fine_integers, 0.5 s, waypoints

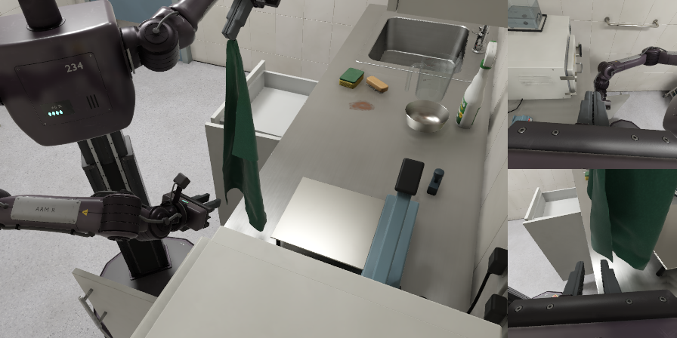R 346 251 1041, -52 69 -50, 80 60 0, 24. L 347 339 1464, 50 -64 -59, -78 -62 0, 0. Camera 1027 155 1788, -69 22 -69, 34 94 -4
34562,25074,104099,-9531,-19207,-5493,2421,34675,33859,146353,22445,-10843,11417,5

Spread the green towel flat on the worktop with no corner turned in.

34643,25143,104106,-9543,-19205,-5487,2421,34738,34003,146312,22445,-10816,11419,7
